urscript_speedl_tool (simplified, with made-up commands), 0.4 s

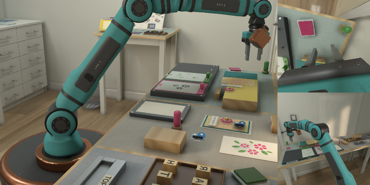R 537 333 1480, 0 100 0, 100 0 8, 46. Base. Camera 422, 0 32 95, 100 0 0

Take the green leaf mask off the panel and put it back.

speedl(in_tool([-0.061, -0.236, 0.000, 0.00, -0.01, -1.09]), a=5)
rq_move(149)
set_base([0.000, 0.000, 0.000])
